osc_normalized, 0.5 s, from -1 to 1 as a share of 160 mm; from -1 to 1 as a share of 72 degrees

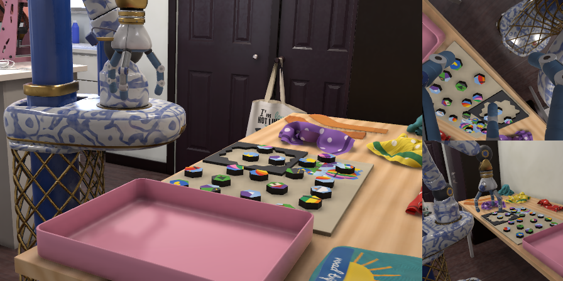R 177 -259 214, 0 -1 -100, -7 100 -1, 109, tips 0 -65 147, 53 31 147, -53 31 147. Base. Camera 565 -1330 382, -18 95 -24, 98 19 3

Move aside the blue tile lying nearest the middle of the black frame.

[0.492, 0.392, -0.242, -0.002, 0.003, 0.098, -0.06, 0.000, 0.076, 0.000, -0.090, -0.049, 0.000, 0.090, -0.049, 0.000, 0.000, 0.000, 0.000]
